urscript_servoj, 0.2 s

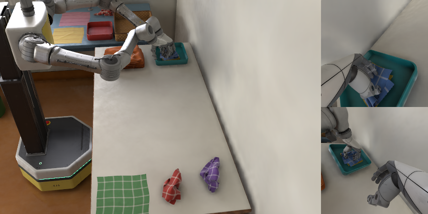R joints 75 35 -68 91 54 -66 51, 750 -6 166, 0 -1 -100, 91 42 0, 43, tips 14 21 134, 25 80 135, 6 80 135, -11 81 132. L joints 76 44 -93 70 76 -30 28, 829 214 29, 0 0 -100, -91 42 0, 30, tips 15 -27 134, 25 -74 135, 6 -74 135, -11 -75 131. Torso joints 674. Base. Camera 515 -1670 1288, 11 73 -68, 99 -13 2
servoj([1.3112, 0.6082, -1.1911, 1.5933, 0.9341, -1.1476, 0.8884]) # right
rq_move(148) # right
set_thumb([0.014, 0.021, 0.134]) # right
set_index([0.025, 0.080, 0.135]) # right
set_middle([0.006, 0.080, 0.135]) # right
set_ring([-0.011, 0.081, 0.132]) # right
servoj([1.3244, 0.7732, -1.6319, 1.2229, 1.3317, -0.5201, 0.4920]) # left
rq_move(180) # left
set_thumb([0.015, -0.027, 0.134]) # left
set_index([0.025, -0.074, 0.135]) # left
set_middle([0.006, -0.074, 0.135]) # left
set_ring([-0.011, -0.075, 0.131]) # left
set_torso([0.674])
set_base([0.000, 0.000, 0.0000])

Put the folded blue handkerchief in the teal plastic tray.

set_middle([0.006, 0.081, 0.135]) # right
servoj([1.3226, 0.7766, -1.6312, 1.2239, 1.3329, -0.5189, 0.4883]) # left
set_ring([-0.011, -0.074, 0.131]) # left
